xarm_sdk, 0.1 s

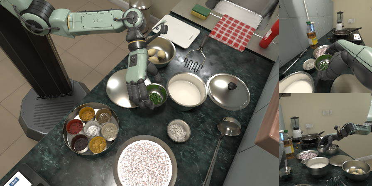R 452 595 1033, 47 47 -74, 78 -61 11, 75, tips 20 10 149, 28 106 150, 5 102 150, -16 99 145. Camera 767 447 1610, -49 14 -86, 17 98 7
arm.set_servo_cartesian([451.6, 595.0, 1033.4, 171.5, -41.3, 57.7])
arm.set_gripper_position(553)
arm.move_thumb(19.6, 10.1, 148.6)
arm.move_index(27.6, 106.1, 149.9)
arm.move_middle(4.8, 102.1, 149.6)
arm.move_ring(-15.9, 99.0, 145.3)

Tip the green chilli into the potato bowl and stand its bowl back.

arm.set_servo_cartesian([417.5, 597.6, 1051.4, 170.8, -41.5, 66.6])
arm.set_gripper_position(445)
arm.move_thumb(20.5, 27.7, 147.6)
arm.move_index(27.3, 95.5, 150.0)
arm.move_middle(5.0, 95.4, 148.9)
arm.move_ring(-16.0, 99.6, 145.3)
